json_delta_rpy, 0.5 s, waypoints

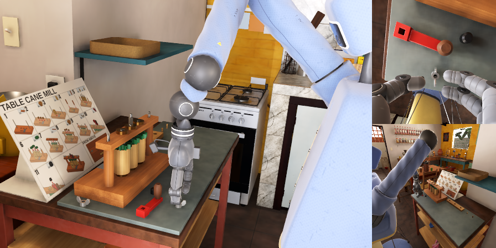R 444 207 47, 0 -2 -100, 38 -92 2, 30, tips 0 -27 159, 15 25 160, -15 25 160. Base. Camera -29 1018 573, 47 -82 -32, -85 -52 6

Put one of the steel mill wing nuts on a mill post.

{"arm": {"position": {"x": -0.1, "y": 1.0, "z": -33.3}, "rotation": {"roll": 0.0, "pitch": 0.0, "yaw": 0.3}, "thumb": {"thumb_x": 0.0, "thumb_y": 0.2, "thumb_z": 0.0}, "index": {"index_x": 0.0, "index_y": 0.2, "index_z": -0.2}, "middle": {"middle_x": 0.0, "middle_y": 0.4, "middle_z": 0.2}}, "base": {"forward": 0.0, "left": 0.4, "turn_left": 0.0}}
